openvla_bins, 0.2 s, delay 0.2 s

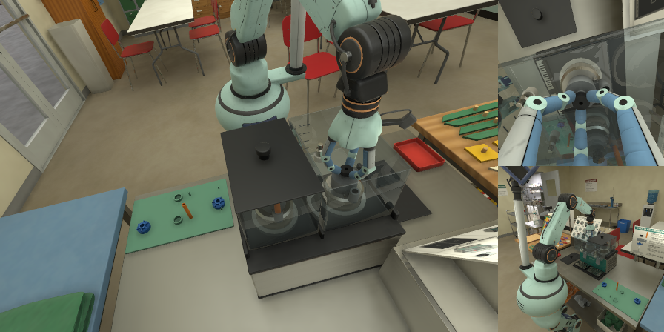R 213 5 529, 14 70 70, -54 65 -54, 21, tips 0 -18 146, 16 9 146, -17 9 146. Base. Camera 1418, -15 -70 -70

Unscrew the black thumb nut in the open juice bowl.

128 128 128 115 65 65 12 128 128 128 128 128 128 128 128 128 128 128 128
